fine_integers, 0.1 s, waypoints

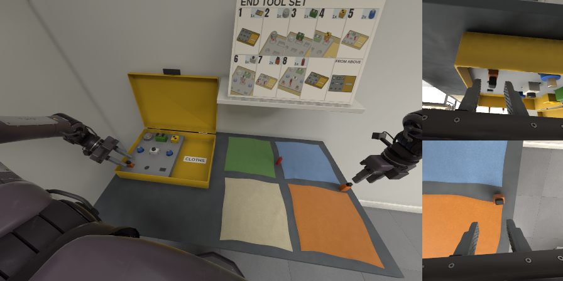R 593 -399 131, 0 0 -100, 38 -92 0, 44. L 350 546 78, 17 -68 -72, 97 25 0, 37. Base. Head 22 45. Camera 130 32 608, 65 26 -71, 37 -93 0
59274,-39861,13082,30787,6127,13,4391,35010,54590,7783,15098,19426,-6133,3674,0,0,0,3824,7841

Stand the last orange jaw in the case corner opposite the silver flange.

59605,-39915,12829,30819,6307,53,4391,35077,54543,9539,15028,19266,-6185,4003,0,-2,5,3836,7927
